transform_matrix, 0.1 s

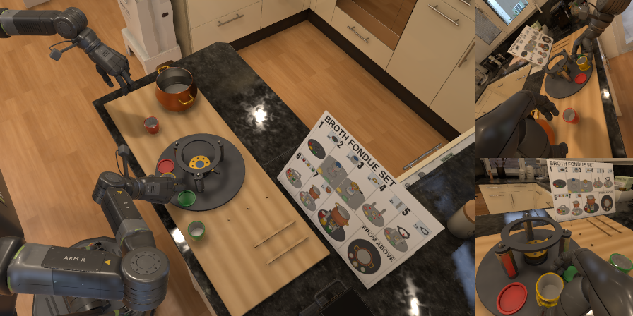R 446 -102 58, 36 42 -83, 77 -64 1, 61, tips 15 8 124, 24 85 126, 6 85 126, -10 40 65, -22 40 59. L 454 210 189, 3 -4 -100, -49 87 -5, 46, tips 15 -16 124, 24 -78 126, 7 -77 125, -10 -40 66, -22 -39 59. Base. Camera 312 -687 1074, 30 45 -84, 84 -54 0
right matrix: 0.531 0.768 0.359 0.446 0.640 -0.641 0.423 -0.102 0.555 0.005 -0.832 0.058; gripper: 0.061; thumb: 0.015 0.008 0.124; index: 0.024 0.085 0.126; middle: 0.006 0.085 0.126; ring: -0.010 0.040 0.065; little: -0.022 0.040 0.059
left matrix: -0.870 -0.492 0.034 0.454 -0.493 0.869 -0.037 0.210 -0.011 -0.049 -0.999 0.189; gripper: 0.046; thumb: 0.015 -0.016 0.124; index: 0.024 -0.078 0.126; middle: 0.007 -0.077 0.125; ring: -0.010 -0.040 0.066; little: -0.022 -0.039 0.059
base: 0.000 0.000 0.000

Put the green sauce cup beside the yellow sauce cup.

right matrix: 0.531 0.768 0.359 0.447 0.640 -0.641 0.423 -0.105 0.555 0.005 -0.832 0.076; gripper: 0.062; index: 0.023 0.085 0.125; ring: -0.010 0.040 0.066
left matrix: -0.870 -0.492 0.033 0.454 -0.493 0.869 -0.038 0.210 -0.010 -0.050 -0.999 0.189; little: -0.021 -0.039 0.059
